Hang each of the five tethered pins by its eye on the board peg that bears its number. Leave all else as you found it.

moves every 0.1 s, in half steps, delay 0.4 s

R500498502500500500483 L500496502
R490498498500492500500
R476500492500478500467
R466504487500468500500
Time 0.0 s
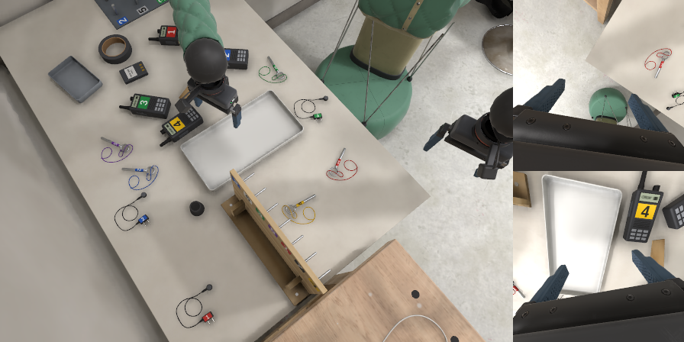C570 R474699359500600500415500553110e451659483 L611682319500600500415500553110e735644337

R462506485502464498483
R462504483502464500500
R462504483500464500483
R460502483500464500500e510502468
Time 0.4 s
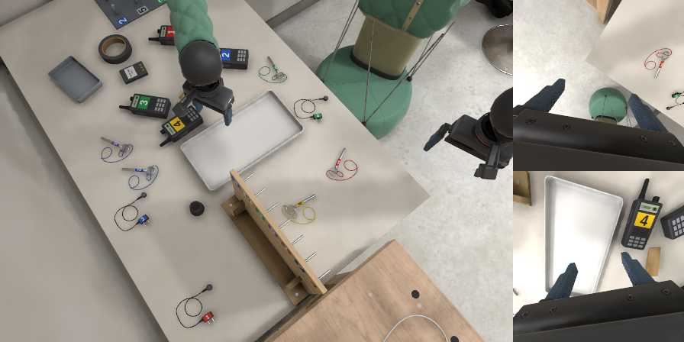C570 R470700357500600500408500540076e452660481 L611682318500600500415500553110e735644337

R460502485502466500500
R460502483500464502500
R460506483500464502500
R460504483502464500500
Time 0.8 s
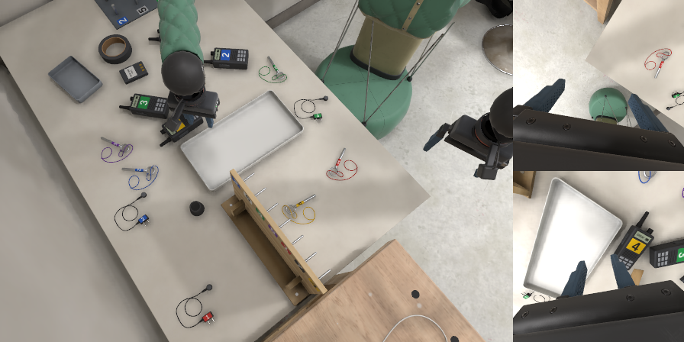C570 R461702353501600502401500513042e453661478 L611682318500600500415500553110e735644337

R460504485502462500500
R460504485500464502500
R460504483500464502500e517500464
R462504483500464502500
